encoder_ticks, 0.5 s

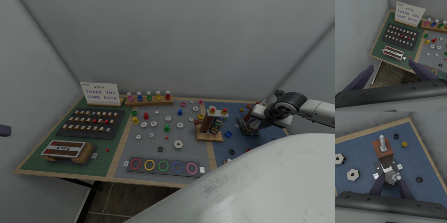R joints 98 117 -118 118 -126 65 72, 261 -607 856, 19 -32 -93, -86 -51 0, 43. L joints 146 71 -120 121 -79 87 47, 428 320 1138, 37 0 -93, 0 -100 0, 128. Torso joints 391. Base. Head -25 48. Camera 142 -33 1359, 61 -28 -74, -42 -91 0
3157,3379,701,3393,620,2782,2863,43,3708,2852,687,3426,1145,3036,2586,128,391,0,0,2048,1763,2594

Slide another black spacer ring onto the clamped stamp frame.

3145,3411,743,3451,629,2825,2862,55,3708,2853,687,3426,1145,3036,2585,128,391,0,0,2048,1763,2594
